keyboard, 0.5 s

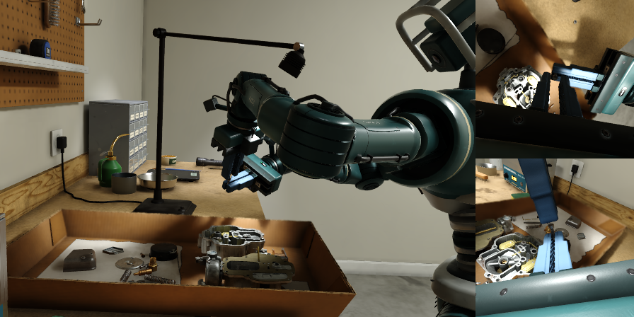R -7 213 940, -71 21 -67, -69 -41 60, 3. L -7 175 916, -16 88 44, 71 -21 67, 14. Camera 368, 1 16 99, 100 -6 0

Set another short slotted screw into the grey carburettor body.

L> a1 f7 w2
